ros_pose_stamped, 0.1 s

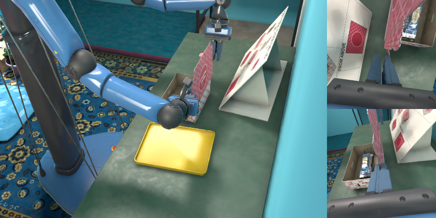R 566 -114 147, 10 90 -42, 99 -10 3, 1. L 605 166 139, 0 -34 -94, -99 11 -4, 10. Base. Camera 764 -1058 956, -23 71 -66, 96 26 -5
right_pose: {position: {x: 0.5662, y: -0.1139, z: 0.1474}, orientation: {x: -0.618, y: -0.572, z: -0.408, w: 0.353}}
right_gripper: {position: 0.0012}
left_pose: {position: {x: 0.6055, y: 0.1660, z: 0.1390}, orientation: {x: 0.654, y: -0.737, z: 0.128, w: 0.116}}
left_gripper: {position: 0.0102}
base: {forward: 0.0000, left: 0.0000, turn_left: 0.000}

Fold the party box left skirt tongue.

right_pose: {position: {x: 0.5660, y: -0.1140, z: 0.1476}, orientation: {x: -0.618, y: -0.572, z: -0.409, w: 0.352}}
right_gripper: {position: 0.0001}
left_pose: {position: {x: 0.6053, y: 0.1659, z: 0.1384}, orientation: {x: 0.652, y: -0.738, z: 0.128, w: 0.118}}
base: {forward: -0.0001, left: -0.0002, turn_left: 0.000}
